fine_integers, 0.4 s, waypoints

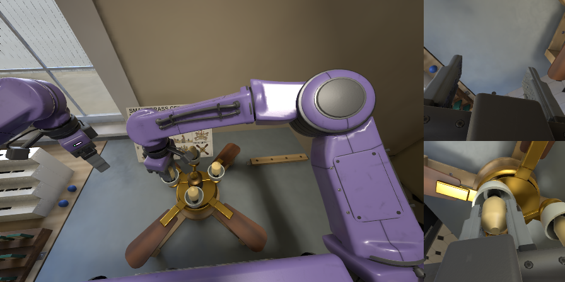R 377 115 252, 0 0 -100, 97 -25 0, 31. L 410 329 311, 0 0 -100, -70 -72 0, 81. Base. Camera 128 -7 675, 66 -6 -75, -9 -100 0
37741,11535,25197,-24814,-19259,-88,3056,40998,32927,31074,-29118,11785,-56,8110,0,0,0

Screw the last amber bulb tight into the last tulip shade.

37727,11564,25065,-31026,-4844,-32,2262,41004,32949,31074,-29120,11784,-62,8110,16,2,0
